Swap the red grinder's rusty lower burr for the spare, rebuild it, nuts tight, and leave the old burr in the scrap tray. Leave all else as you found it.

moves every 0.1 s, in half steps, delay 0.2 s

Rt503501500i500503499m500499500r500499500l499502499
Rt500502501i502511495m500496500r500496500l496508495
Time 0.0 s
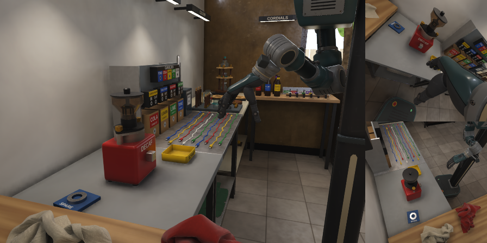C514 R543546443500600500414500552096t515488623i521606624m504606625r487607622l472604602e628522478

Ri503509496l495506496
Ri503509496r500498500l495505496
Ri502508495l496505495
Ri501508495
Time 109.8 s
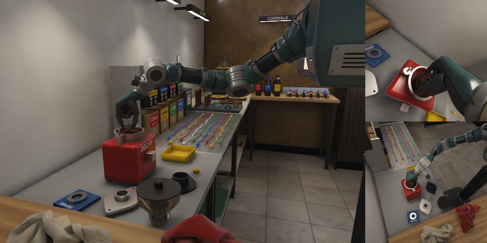C514 R450561478500600500405500532015t515526624i515568626m507543574r490540566l478539560e553523493

hold
hold
hold
Rt501503500i500497500
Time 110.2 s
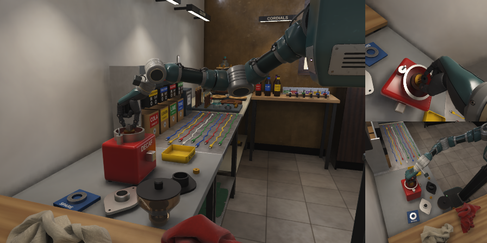C514 R451562481500600500405500533015t515526624i515568626m507543574r490540566l478539560e554523494

Rt500505500i500495500
Rt500505500i500495500
Rt500500499i500494500
Rt501505498i501495498m500500499
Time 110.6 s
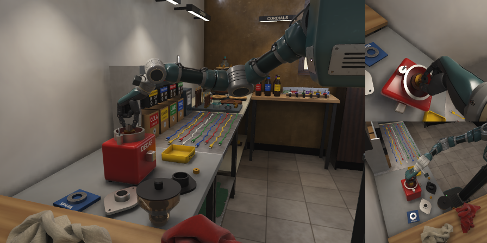C514 R450562481500600500405500533012t515528625i515566626m507543574r490540566l478539560e554523494

Rt501511497i501490497m500500497r500500497l500500498
Rt501517496i502487495l501500497
Rm500500497r500500497
Ri502486496m500500497r500500497l501501497
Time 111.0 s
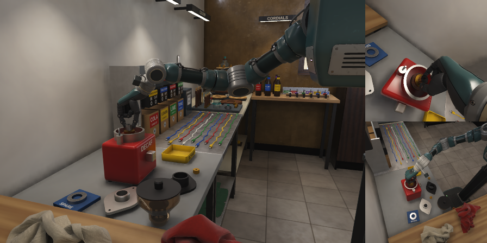C514 R450562481500600500405500533010t515529624i515563625m507543573r490540564l478539559e554523494

Rt502514496m500500497r500500497
Rm500500497r500500497l500500498
R501498498500494500500m500500497r500500497l500500498
R501498498500460500500
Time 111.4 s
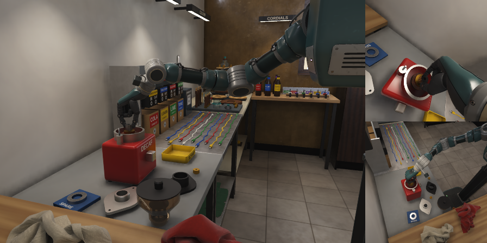C514 R450562481500600500405500533009t515530624i515564625m507544569r490540561l479540555e554523494

R501498498502426501500m500500497r500501497l500501498
R503498499502410501500
R503496499500412500500m500500497l500501498
R501494498499440502500m500501498r499501499
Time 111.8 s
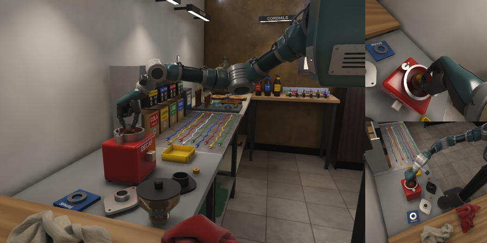C514 R451562481500600500400500498009t515530624i515564625m507544566r491541558l479540553e555520498

R501492496
hold
Rm500501499r500502499l500501499
R501498498
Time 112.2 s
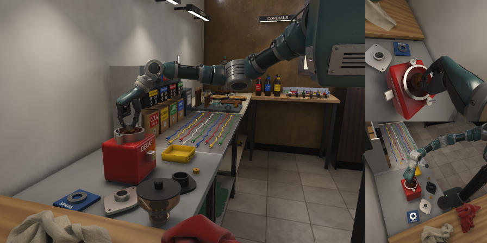C514 R450561481500600500407500464009t515530624i515564626m507545563r490542556l478541551e554518498

R501498498
R501496498
R507478498
R515460499
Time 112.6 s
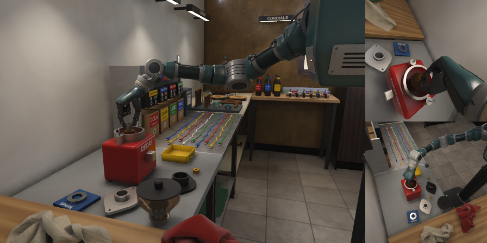C514 R450561481500600500407500464010t515530624i515564626m507545562r490543556l478542550e553518498

R547468505
R580490512
R602516518e594504547
R604530518e598500542
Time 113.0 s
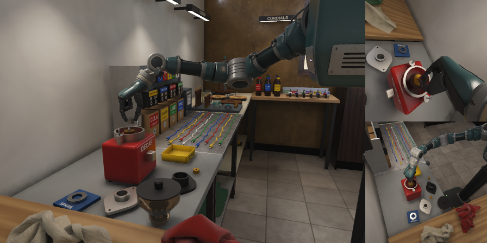C514 R454555482499600500407499464010t515530624i515564626m507545562r490543556l478542550e557516501

R599546514
R590556514
R581570510
R570582511
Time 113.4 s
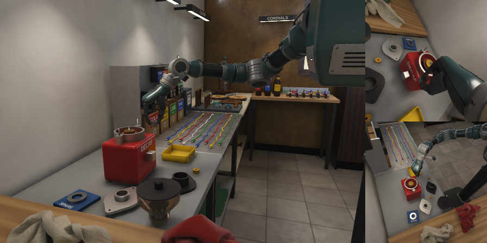C514 R476561486499600500407499464010t515530624i515564626m507545562r490543556l478542550e578517510

R556592508
R542598506
R531602502
R521604501
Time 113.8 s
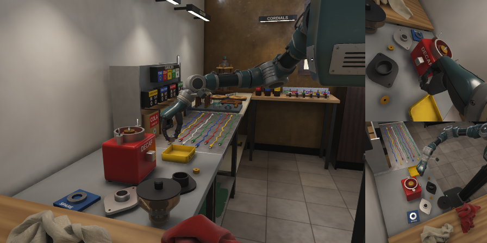C514 R491578488500600500407500464010t515530624i515564626m507545562r490543556l478542550e592519511

R513592500
R507574498
R503552499
R501536496
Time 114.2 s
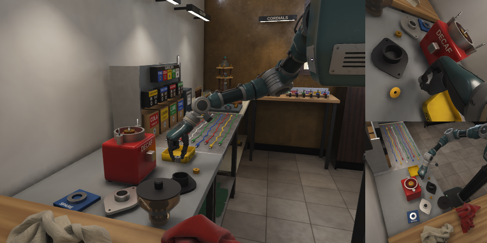C514 R495601489500600499407500464010t515530624i515564626m507545562r490543556l478542550e594527506

R501516498
hold
hold
R501500498t500511497i502489496
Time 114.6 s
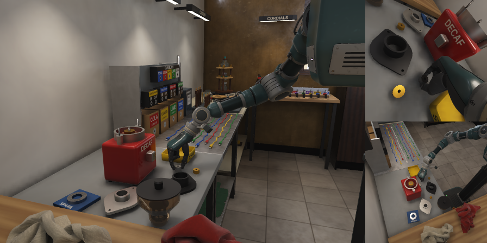C514 R496607489499600499407499464010t515530624i515563625m507545562r490543556l478542550e593529505

R501496498t500504499i501496499
R501494498t500499500i500501500
R501490498t500499500i500501500
R501474498t500498500i499502500
R501452498502502501500i500502500
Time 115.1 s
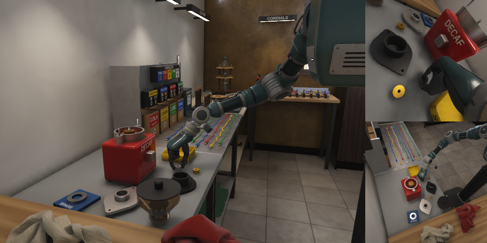C514 R495607489500600499407500464012t515528624i515565626m507545562r490543556l478542550e593529505

R501428498502504501500t500495500i500505500m500500501r500499501l500500501
R499410497500506500500t500490500i500510500m500499505r500498504l500498504e509460529
R491396495500508500500t500485500i500514500m500498507l501498506
R485390493500512500500i500512500m499498507r500498506l500499503
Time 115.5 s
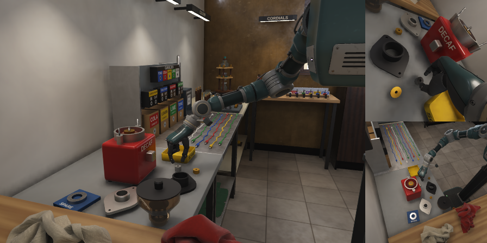C514 R495596489499600500406500466017t515525624i515569626m507545563r490543556l478542551e595523509

R473390491498516499500m499500506r500499504l501498503
R463396492498518499500m500500505r500500504l501498503
R446406486500522500500m500500503r500501503
R432418483501528498500r500500502
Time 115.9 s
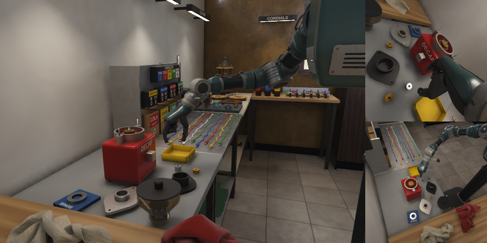C514 R492576488500600500404500474036t515512624i515582626m506543571r490540562l478540556e594518512

R414438479500532500500r500500502l500501501
R401458479500534500500
R398474478500536500500r500500501l500501501
R401484479500538500500
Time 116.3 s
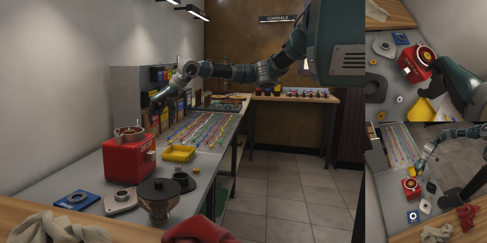C514 R478559486500600500400500493037t515511624i515582626m506543574r490541565l479538558e580519509

R416496480500536500500
R432506483502532501500
R458512488502526501500
R481516494502518501500
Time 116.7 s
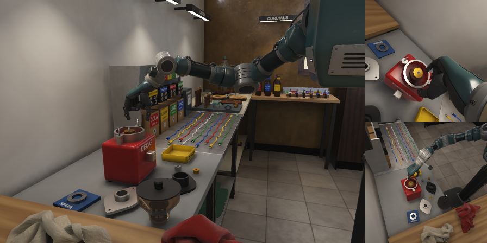C514 R455556482500600499402501522037t515511624i515582626m506543574r490541566l479539559e556522497

R494510498
hold
hold
hold
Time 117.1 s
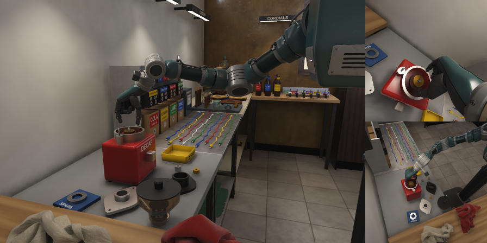C514 R450558481500600500405500532037t515511624i515582626m506543574r490541566l479539559e553523494

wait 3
R503500497
R508500496 B502500500
R512498496 B505500500
R515498494 B508500500
R517500493 B510500500
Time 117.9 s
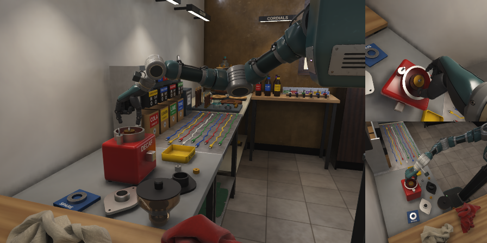C514 R451558481500600500405500532037t515511624i515582626m506543574r490541566l479539559e553523495

R522500493 B511500501
R526498492 B513500501
R531498489 B514500501
R531500489e523500514 B515501500
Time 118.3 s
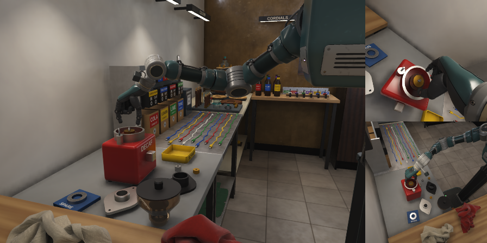C514 R451558481500600500405500532037t515511624i515582626m506543574r490541566l479539559e552524498

R531500489500502500500 B516501500
R531498489 B516500500
R531500489 B516500501
R532500492 B515500501
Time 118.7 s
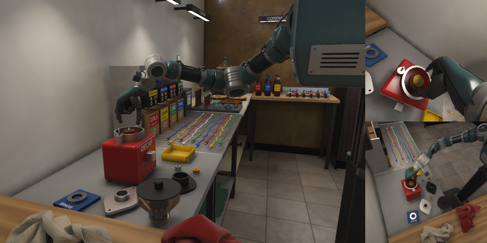C514 R451558481500600500406500533037t515511624i515582626m506543574r490541566l479539559e550525502

R529498489 B514500501
R527498490 B513500500
R524498491 B511501500
R520500492 B509501500
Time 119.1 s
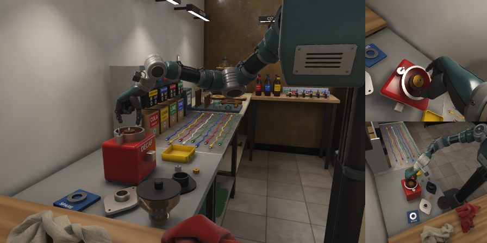C514 R451558481500600500405500533037t515511624i515582626m506543574r490541566l479539559e549526505

R515500492 B507500501
R510498495 B505500500
R505498497 B503500500
hold
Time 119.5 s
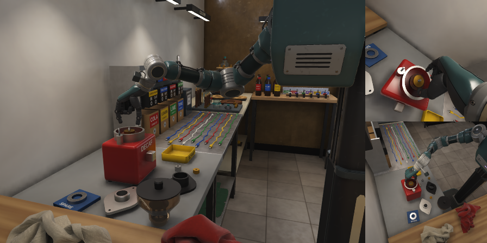C514 R451558481500600500405500532037t515511624i515582626m506543574r490541566l479539559e548526507

hold
hold
R501502498
R501516496
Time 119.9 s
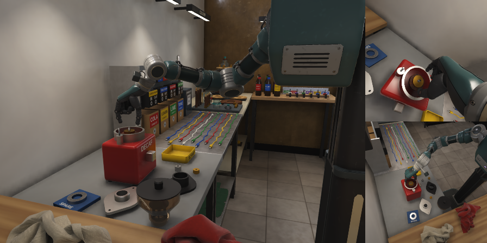C514 R450558481500600500405500532037t515511624i515582626m506543574r490541566l479539559e548526508

R502532494
R502536494
R502530494
R501516496
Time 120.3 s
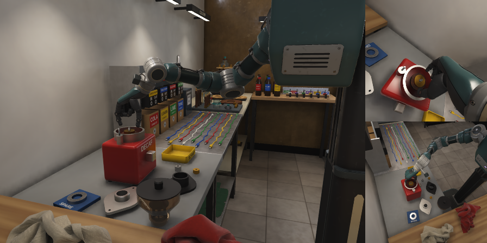C514 R450563481500600500405500532037t515511624i515582626m506543574r490541566l479539559e549528506

hold
R503500499
hold
hold
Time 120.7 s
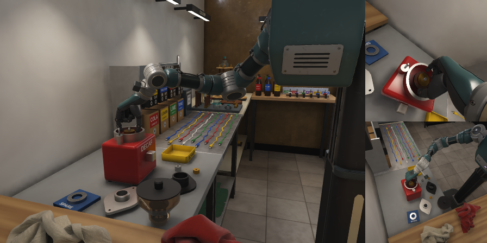C514 R451566481500600500405500532037t515511624i515582626m506543574r490541566l479539559e549529506

R501502498
R501506498
R501510496
R501510496
R501510496
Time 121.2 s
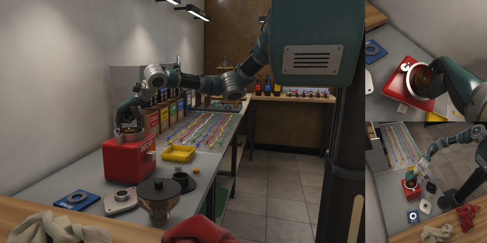C514 R451567481500600500405500532037t515511624i515582626m506543574r490541566l479539559e549529506

R501510498
hold
hold
hold
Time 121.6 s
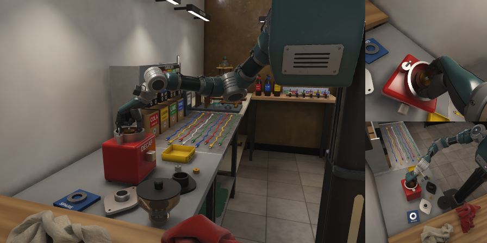C514 R451569481500600500405500532037t515511624i515583626m506543574r490541566l479539559e550530505

Rt500505500i500495500
hold
Rt500501500i500499500
Rt501505500i501495500m500500499r500500499l500500499
Rt501509499i501492499m500500497r500500497l500500497
Rl501500497
R501500496t500510499i500491499m500500497r500500497
Rm500500497r500500497l501501498
Rm500500497l500500498
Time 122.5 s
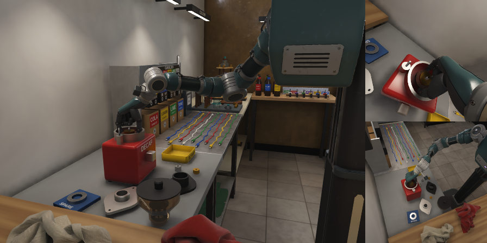C514 R451569481500600500405500532035t515513624i515581625m506543571r490541563l479539557e550530505

Rm500500497r500500497l500500498
Rm500500497r500500497l500500498
hold
Rm500500497r500501497l500501498
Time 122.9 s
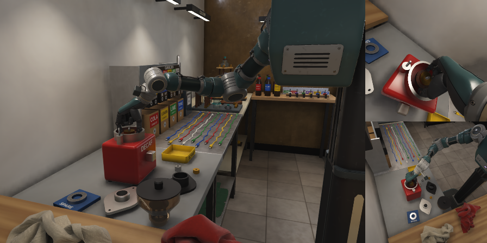C514 R451569481500600500405500532034t514513624i514581625m506543567r490541560l479540554e550530505

R501488498
R501470498
R501450498m500501499r499501499l500501499
R503438497
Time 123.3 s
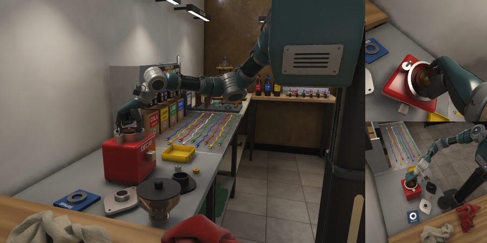C514 R451568481500600500405500532035t514513624i514581625m506543564r491541557l479541552e550530505

R511430504
R520416515
R539426534
R560454554e561462546
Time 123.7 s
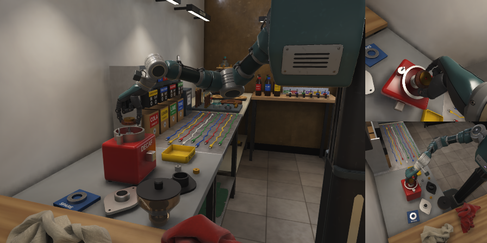C514 R452553482500600500405500533035t514513624i514581625m506544563r490542556l478542551e549525509

R577490566e589464549
R578514569e602466543
R577536566
R571544564
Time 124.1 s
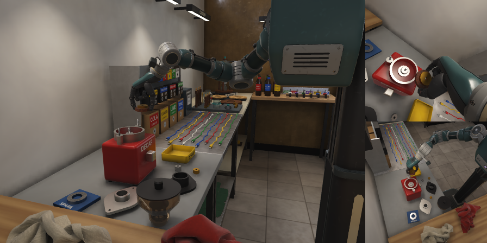C514 R467549495500600500405500533035t514513624i514581625m506544563r490542556l478542551e565518518

R570552562
R567556558500502500500
R563564557
R558572553
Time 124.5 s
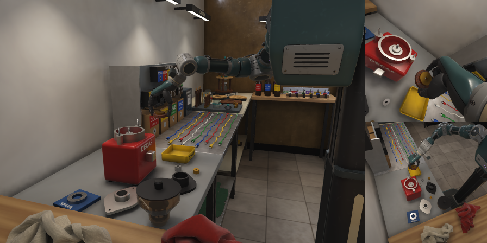C514 R480558507500600500405500532035t514513624i514581625m506544563r490542556l478542551e581511522

R552580547
R546588539
R535590529
R523588518
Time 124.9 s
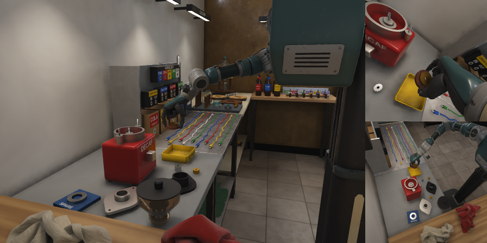C514 R492577519500600499406500533035t514513624i514581625m506544563r490542556l478542551e594504523

R514576509
R508556503
R503530499502500501500
hold
